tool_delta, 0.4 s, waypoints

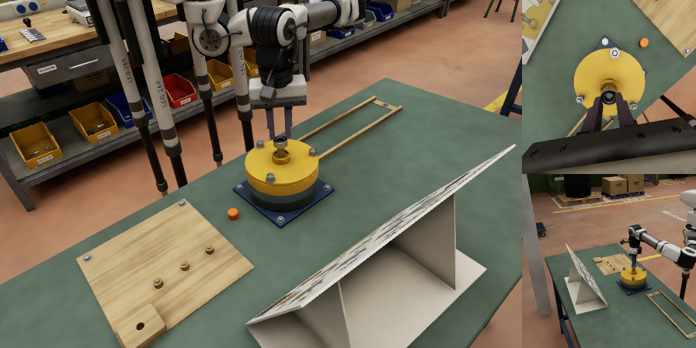R 9 424 661, 1 100 0, -100 1 -1, 24. Base. Camera 591, -5 63 78, 100 8 0

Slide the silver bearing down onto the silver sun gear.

R500501505500500500497 B500500500
